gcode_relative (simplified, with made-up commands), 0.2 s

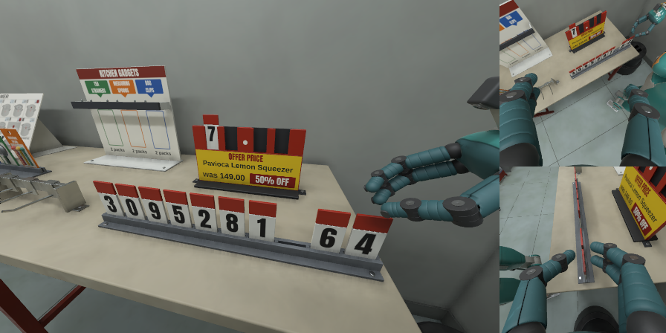R 367 -201 931, 28 75 -59, 94 -34 1, 22, tips 0 -20 145, 12 19 147, -12 19 146. L 293 319 1282, 50 -41 -76, -74 -66 -13, 126, tips 0 75 145, 12 -74 147, -12 -74 147. Base. Head -5 23. Camera 200 -7 1054, 92 -7 -39, -8 -100 0

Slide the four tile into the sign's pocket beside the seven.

T1 G91 G1 X0.0 Y0.3 Z-1.7 A0.0 B0.0 C0.0 S22.1
